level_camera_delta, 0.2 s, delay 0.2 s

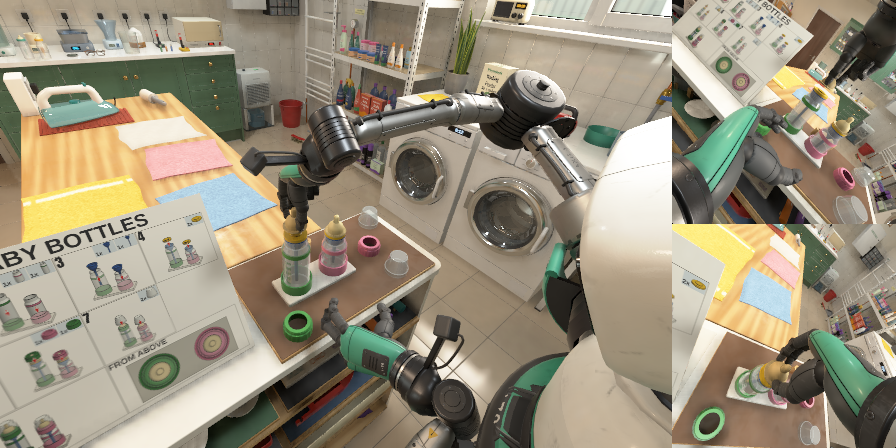R -56 352 469, -1 100 0, -45 0 89, 27, tips 14 25 124, 24 67 126, 6 67 125, -10 43 56, -22 41 51. L 67 462 354, -2 34 94, 100 0 2, 70, tips 15 -4 125, 24 -89 126, 6 -90 126, -10 -40 66, -21 -39 60. Base. Camera 1420, 4 61 79, 100 -6 0

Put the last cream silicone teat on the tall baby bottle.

R501517502500500500485t503515497i499490497m500494498r500500500l501499501 L500500500500500500501t500500500i500500500m500500500r500500500l500500500 B500500500
